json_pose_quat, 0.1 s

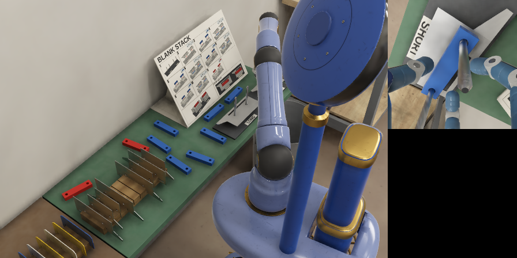R 302 -570 66, -7 0 -100, 98 -16 -7, 46, tips 0 -32 147, 26 16 146, -26 15 146. Base. Camera -226 1026 1379, 34 -63 -70, -88 -47 -1
{"arm": {"position": [0.302, -0.570, 0.066], "rotation": [0.023, -0.761, -0.648, 0.029], "gripper": 0.046, "thumb": [0.000, -0.032, 0.147], "index": [0.026, 0.016, 0.146], "middle": [-0.026, 0.015, 0.146]}, "base": [0.000, 0.000, 0.000]}

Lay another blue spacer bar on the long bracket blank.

{"arm": {"position": [0.302, -0.570, 0.107], "rotation": [0.025, -0.762, -0.646, 0.028], "gripper": 0.047, "thumb": [0.000, -0.031, 0.147], "middle": [-0.027, 0.016, 0.146]}}
